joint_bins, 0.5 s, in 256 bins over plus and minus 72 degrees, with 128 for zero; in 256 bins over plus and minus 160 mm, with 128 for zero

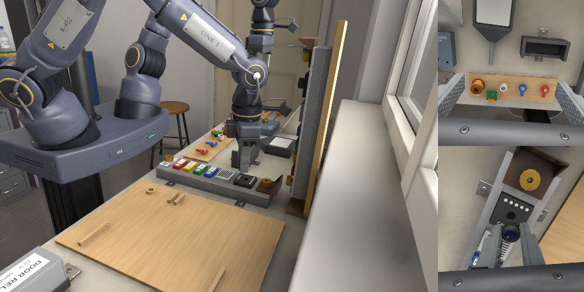R joints -21 55 0 81 -23 54 7, 521 -19 833, 0 0 -100, 50 -87 0, 21. L joints -10 19 -8 92 -19 71 10, 461 245 1003, 0 0 -100, 0 -100 0, 110. Torso joints 472. Base. Camera 721 -601 1149, -38 83 -40, 90 43 3

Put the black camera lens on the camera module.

128 131 128 126 128 127 128 37 128 128 128 128 128 128 128 255 128 128 128 128
